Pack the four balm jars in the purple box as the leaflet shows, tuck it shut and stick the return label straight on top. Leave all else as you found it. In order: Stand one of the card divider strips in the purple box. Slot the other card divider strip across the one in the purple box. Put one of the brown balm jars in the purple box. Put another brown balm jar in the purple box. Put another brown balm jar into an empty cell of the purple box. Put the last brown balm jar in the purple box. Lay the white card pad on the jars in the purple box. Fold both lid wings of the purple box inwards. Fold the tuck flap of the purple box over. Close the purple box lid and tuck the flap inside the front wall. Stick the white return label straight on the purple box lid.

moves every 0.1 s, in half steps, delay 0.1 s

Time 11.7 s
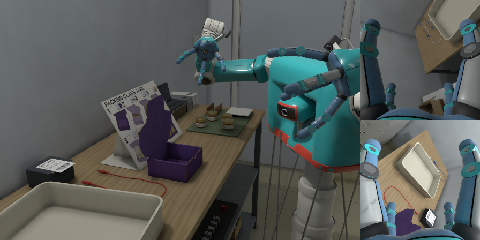C519 R514546503473546416404483522126t500427623i572500623m500572623r428500623e527569602 L542537378408536513526532591126t500573623i573500623m500427623r427500623e621581351

hold
hold
hold
R499512527507498506500t500506500i494500500m500494500r506500500
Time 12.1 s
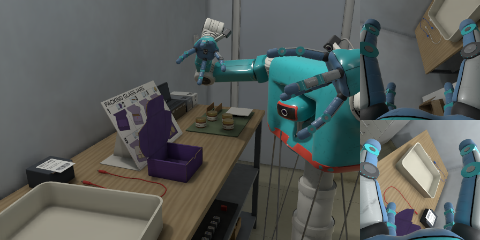C519 R514546503473546416404483522126t500427623i572500623m500572623r428500623e527569602 L542537378408536513526532591126t500573623i573500623m500427623r427500623e621581351

R493526555514496512500t500512500i488500500m500488500r512500500
R490538578521494517500t500511500i489500500m500489500r511500500
R490546592526492519500t500509499i490500499m500490499r510500499
R490550598528490520500t500506500i490500500m500490500r510500500
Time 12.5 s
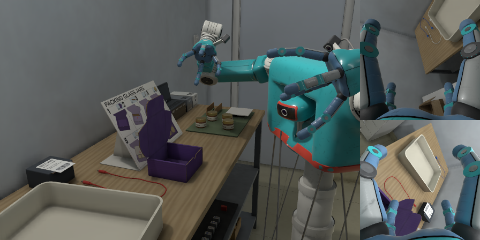C519 R512553517471553421405472516109t500439623i561500624m500561624r439500624e536572615 L542537378408536513526532591126t500573623i573500623m500427623r427500623e621581351

R492552597529488522500t500505500i489500500m500489500r511500500
R493554599531488521500t500505500i488500500m500488500r512500500
R494554596533486521500t500506500i489500500m500489500r511500500
R497556595535484520500t500508500i489500500m500489500r511500500e567518545
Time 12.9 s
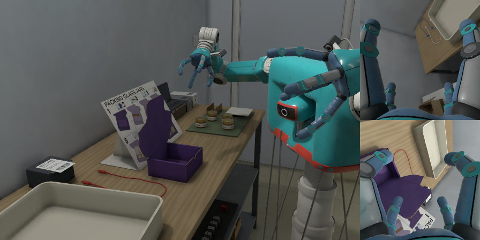C519 R510566539468565431410455499089t500446623i548500623m500548623r452500623e552575629 L542537378408536513526532591126t500573623i573500623m500427623r427500623e621581351

R500556596535484520500t500508500i488500500m500488500r512500500e566520537
R503556597534482518500t500509500i488500500m500488500r512500500
R505556596536480517500t500508500i489500500m500489500r511500500
R508556595537480515500t500511500i494500500m500494500r506500500
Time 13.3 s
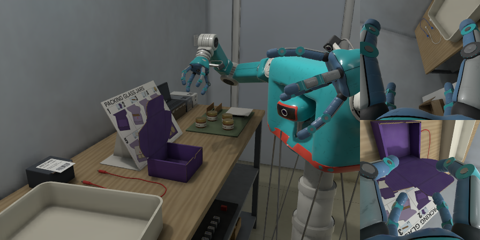C519 R511579560467577445419447475066t500456623i535500624m500535624r465500624e567579636 L542537378408536513526532591126t500573623i573500623m500427623r427500623e621581351

R513556595537478515500t500512500i496500500m500496500r504500500
R518554597538476512500t500503499i493500498m500493498r507500498
R521554598537476510500t500513496i479500492m500479492r521500492
R524550596535474506500t500503499i497500499m500497499r503500499
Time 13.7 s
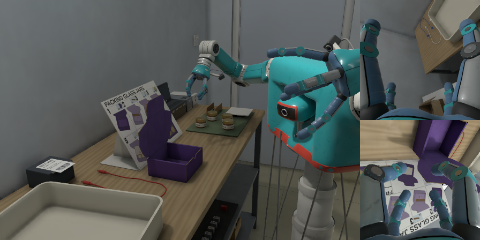C519 R514591582467586462431450447048t500466623i527500623m500527623r473500623e582583640 L542537378408536513526532591126t500573623i573500623m500427623r427500623e621581351

R529548597537472504500t500512497i488500496m500488496r512500496
R531544598536472502500t500498502i511500504m500511504r489500504
R534538599535472500500t500498502
R537534600534470498500r489500503e565484509
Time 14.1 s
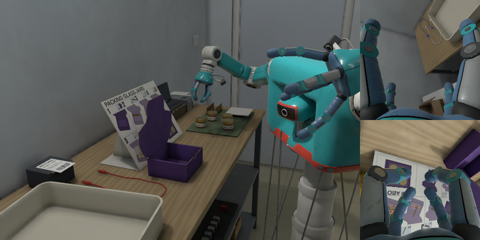C519 R520602604471593479446466423035t500473622i521500621m500521621r479500621e596586642 L542537378408536513526532591126t500573623i573500623m500427623r427500623e621581351

R539532601533468496500e562474508
R540526603532468493500e554480505
R540524603531468491500
R538520603529468487500
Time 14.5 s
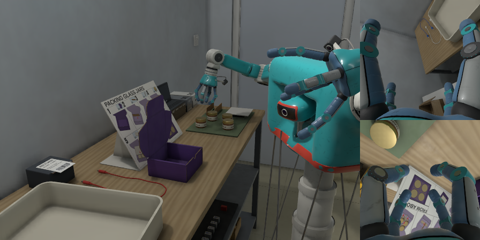C519 R529609627478597496466488407045t500471623i529500623m500529623r471500623e608582643 L542537378408536513526532591126t500573623i573500623m500427623r427500623e621581351

R538516603527468486500
R538514603524468485500
R539512605523468482500
R537510606520470480500
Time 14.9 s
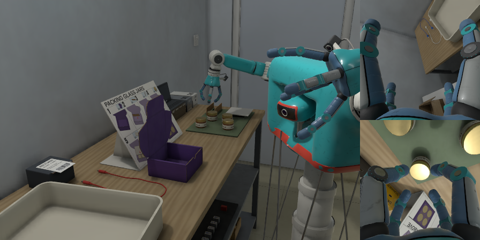C519 R538613650488599510490509401045t500471623i529500623m500529623r470500623e614578643 L542537378408536513526532591126t500573623i573500623m500427623r427500623e621581351

R535508607518470481500
R535506607517470479500
R535504607514470477500
R534504603511472476500
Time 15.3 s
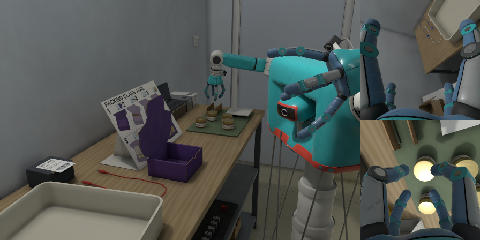C519 R546615674500598521515521403045t500471623i529500623m500529623r470500623e614571644 L542537378408536513526532591126t500573623i573500623m500427623r427500623e621581351

R529502598510474478500
R524500581507480482500
R516500558505486487500
R509498531503492492500
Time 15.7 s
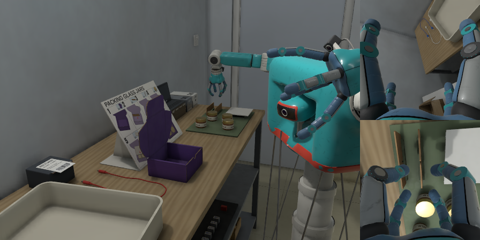C519 R552616694512596527534522409045t500471623i529500623m500529623r470500623e609566645 L542537378408536513526532591126t500573623i573500623m500427623r427500623e621581351

hold
hold
hold
hold
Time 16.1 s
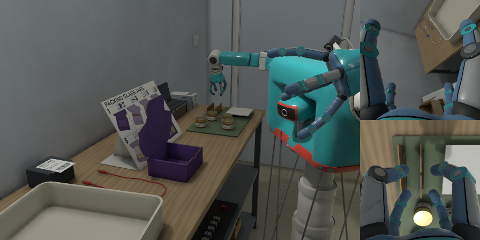C519 R553616696513595528537522410045t500471623i529500623m500529623r470500623e609566645 L542537378408536513526532591126t500573623i573500623m500427623r427500623e621581351

hold
hold
hold
hold
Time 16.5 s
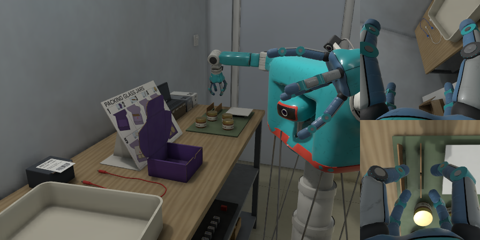C519 R553616696513595528537522410045t500471623i529500623m500529623r470500623e609566645 L542537378408536513526532591126t500573623i573500623m500427623r427500623e621581351

R496520491t500505500i494500500m500494500r505500500
R492542482
R489552479t500505500r505500500
R489554481499498503500t500505500i495500500m500495500r505500500
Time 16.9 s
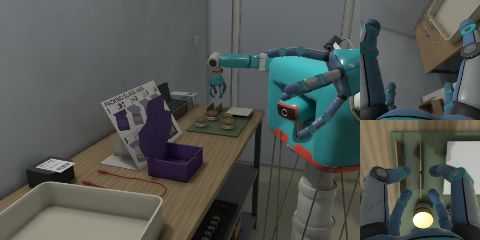C519 R552622694513595528537522410037t500475623i525500623m500525623r474500623e609569645 L542537378408536513526532591126t500573623i573500623m500427623r427500623e621581351

R494548485t500503499i495500498m500495498r504500499
R497540488t500512495i482500492m500482492r518500493
R498536494500500500500t500503499i495500498m500495498r505500498
R499532498t500509497i488500495m500488495r512500495
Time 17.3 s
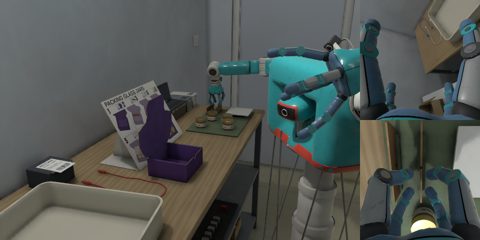C519 R550633691512595528537522410018t500483621i514500620m500514620r484500620e608574644 L542537378408536513526532591126t500573623i573500623m500427623r427500623e621581351

R500528500t500495503i508500504m500508504r493500504
R500524500
Rr492500504
hold
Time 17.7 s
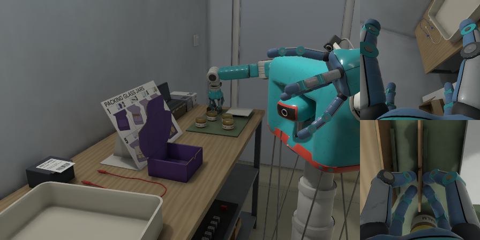C519 R550639691512595528537522410024t500480623i518500622m500518622r481500623e608576644 L542537378408536513526532591126t500573623i573500623m500427623r427500623e621581351

R500498500
hold
Rt500505500i496500500m500496500r505500500
Rt500506500i495500500m500495500
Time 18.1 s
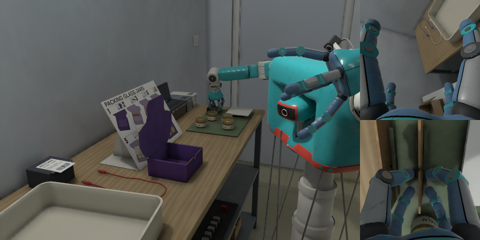C519 R550639691512595528537522410028t500479623i520500623m500520623r480500623e608576644 L542537378408536513526532591126t500573623i573500623m500427623r427500623e621581351

Rt500506500r506500500
Rt500506500i495500500m500495500r506500500
Rt500506500i495500500m500495500r506500500
Rt500506500i495500500m500495500r506500500
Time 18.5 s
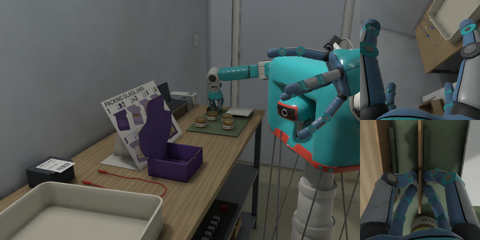C519 R550639691512595528537522410015t500487624i515500623m500515623r486500624e608576644 L542537378408536513526532591126t500573623i573500623m500427623r427500623e621581351

Rt500506500i495500500m500495500r506500500
Rt500506500i495500500m500495500r506500500
Rt500501499i498500499m500499499r507500499
Rt500505497i494500497m500493497r507500496
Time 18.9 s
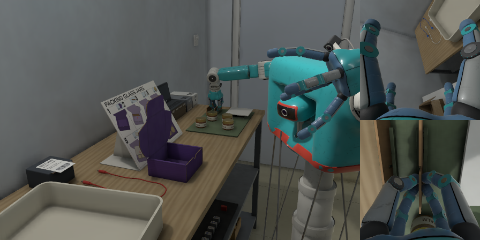C519 R550639691512595528537522410006t500492625i511500624m500511624r491500625e608576644 L542537378408536513526532591126t500573623i573500623m500427623r427500623e621581351

Rt500511493i485500491m500485491r515500490
Rt500517490i478500486m500478486r521500484
Rt500517489i478500485m500478485r522500484
Ri479500486
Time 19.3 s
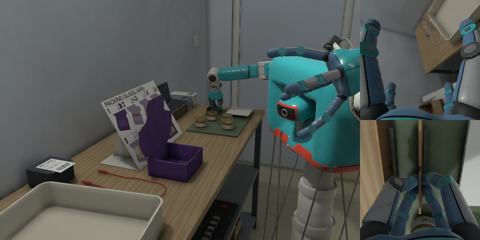C519 R550639691512595528537522410003t500493623i509500623m500509623r493500623e608576644 L542537378408536513526532591126t500573623i573500623m500427623r427500623e621581351

hold
Rt500515490
hold
hold
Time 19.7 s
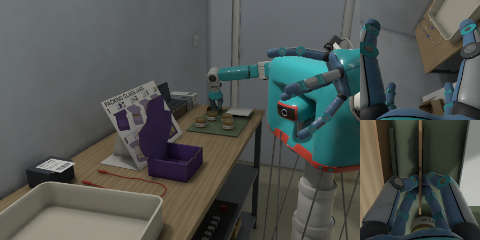C519 R550639691512595528537522410002t500493623i509500623m500509623r493500623e608576644 L542537378408536513526532591126t500573623i573500623m500427623r427500623e621581351

hold
R501496502
hold
hold
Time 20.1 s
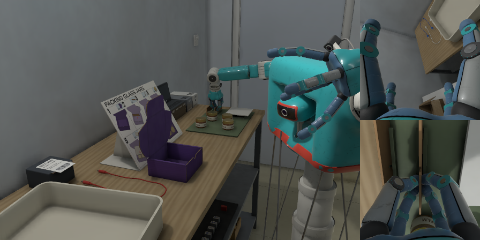C519 R550639691512595528537522410002t500493623i509500622m500509622r493500623e608576644 L542537378408536513526532591126t500573623i573500623m500427623r427500623e621581351

hold
R500476500
R500454500500502500500
R497442497496510506500
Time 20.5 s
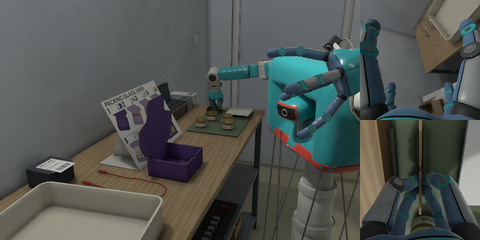C519 R550635691512595528537522410002t500493623i509500622m500509622r493500623e608574644 L542537378408536513526532591126t500573623i573500623m500427623r427500623e621581351

R492436491492518512500
R483430477487528521500
R475426458481538526500
R472434436479544527500
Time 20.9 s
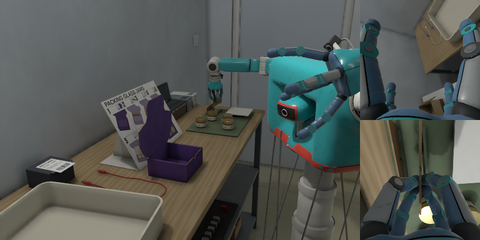C519 R547621687504598519519518403002t500493623i509500622m500509622r493500623e610572644 L542537378408536513526532591126t500573623i573500623m500427623r427500623e621581351

R468446420478546525500
R466460410476548521500e501518497
R463468405475548517500e498520496
R463476400474548516500e504506498
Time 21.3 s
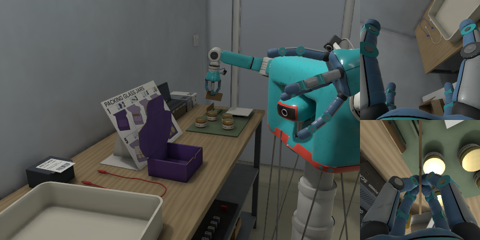C519 R539611668490599504481502402002t500493623i509500622m500509622r493500623e611575644 L542537378408536513526532591126t500573623i573500623m500427623r427500623e621581351

R463482398473550514500e506500499
R464486398474550509500e497508499
R464490398473550507500e490518498 L500496500
R464494398471550504500
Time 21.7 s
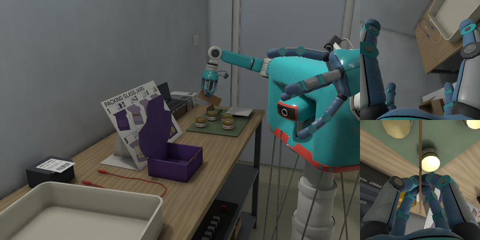C519 R531607645480598491448482417002t500493623i509500622m500509622r493500623e610577644 L542537378408536513526532591126t500573623i573500623m500427623r427500623e621581351

R464496398472550501500
R464498398473550499500
R464500398474552496500
R464502396473552492500
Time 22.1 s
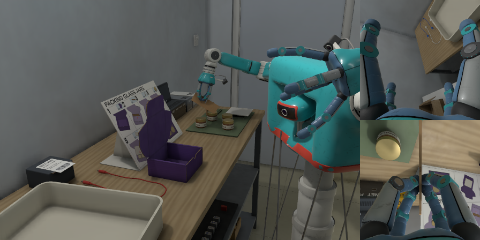C519 R523607622474595481421467447002t500493623i509500622m500509622r493500623e604579644 L542537378408536513526532591126t500573623i573500623m500427623r427500623e621581351

R464504396474552491500
R466506397476552489500
R466506397475552487500
R464508398476552484500
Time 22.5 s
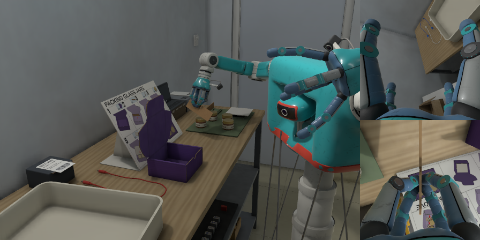C519 R515609599472593475406468488002t500493623i509500622m500509622r493500623e591576643 L542537378408536513526532591126t500573623i573500623m500427623r427500623e621581351

R464510398477552482500
R464512396478554479500
R464512396480556478500e401534462
R464514398482556477500e398554446
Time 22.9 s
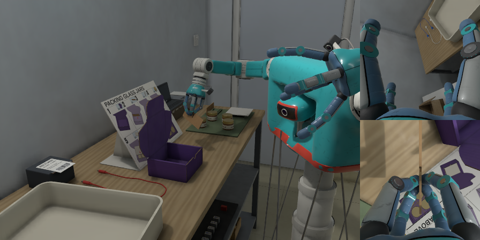C519 R507612576474592471406483531002t500493623i509500622m500509622r493500623e571578638 L542537378408536513526532591126t500573623i573500623m500427623r427500623e621581351

R465516395483556475500i480499487m501481488r522499485
R465516395486556473500
R466518397487558471500
R466518401490556472500
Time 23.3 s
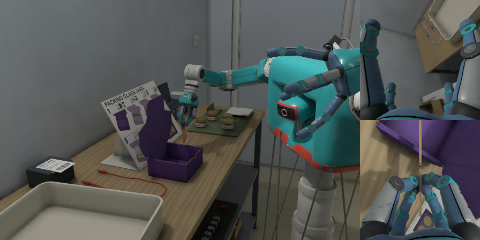C519 R499616553479593471427505568002t500493623i508500622m500508622r493500623e549589622 L542537378408536513526532591126t500573623i573500623m500427623r427500623e621581351

R468518407493554473500i480499487r522499484
R476516423494546476500
R483510446495534485500
R493504473497518493500i480499487r522499484
